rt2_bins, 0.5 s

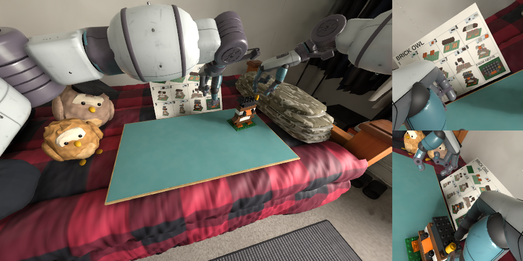R 771 -399 214, 6 9 -99, 52 85 11, 12, tips 21 36 153, 23 81 154, 9 55 88. L 748 -146 207, 1 0 -100, -98 -22 -1, 38, tips 22 -18 143, 22 -98 145, 9 -54 93. Camera 262 -14 481, 73 -12 -68, -16 -99 0

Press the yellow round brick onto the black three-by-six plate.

0 123 120 125 112 138 128 229 128 128 128 128 128 128 127 128 131 128 128 128 128 128 128 174 128 128 128 128 128 128 128 128 128
